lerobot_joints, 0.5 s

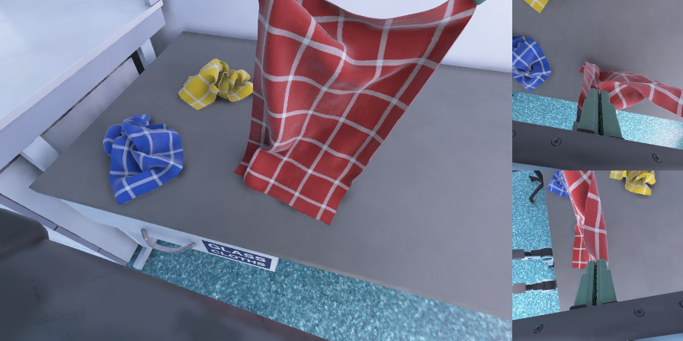R joints 145 33 -78 74 125 -91 -40, 571 -117 1087, -2 56 -83, 100 3 0, 2. L joints 156 14 -92 62 114 -109 53, 568 98 1084, 0 1 -100, 2 -100 -1, 2. Torso joints 276. Base. Head 17 54. Camera 223 22 1166, 56 17 -81, 30 -96 0
{"right_j1.pos": 144.9, "right_j2.pos": 32.9, "right_j3.pos": -77.7, "right_j4.pos": 73.8, "right_j5.pos": 124.9, "right_j6.pos": -91.1, "right_j7.pos": -40.4, "right_grip.pos": 2, "left_j1.pos": 156.2, "left_j2.pos": 14.1, "left_j3.pos": -91.6, "left_j4.pos": 62.1, "left_j5.pos": 114.2, "left_j6.pos": -109.3, "left_j7.pos": 52.9, "left_grip.pos": 2, "t1.pos": 275.9, "forward.pos": 0.0, "left.pos": 0.0, "turn_left.pos": 0.0, "pan.pos": 17.2, "tilt.pos": 54.5}

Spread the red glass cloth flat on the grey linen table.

{"right_j1.pos": 146.2, "right_j2.pos": 35.1, "right_j3.pos": -78.9, "right_j4.pos": 73.1, "right_j5.pos": 126.3, "right_j6.pos": -92.6, "right_j7.pos": -42.6, "right_grip.pos": 4, "left_j1.pos": 156.5, "left_j2.pos": 10.6, "left_j3.pos": -91.2, "left_j4.pos": 58.9, "left_j5.pos": 114.4, "left_j6.pos": -109.6, "left_j7.pos": 53.4, "left_grip.pos": 1, "t1.pos": 276.5, "forward.pos": 0.0, "left.pos": -0.1, "turn_left.pos": 0.0, "pan.pos": 17.0, "tilt.pos": 54.5}
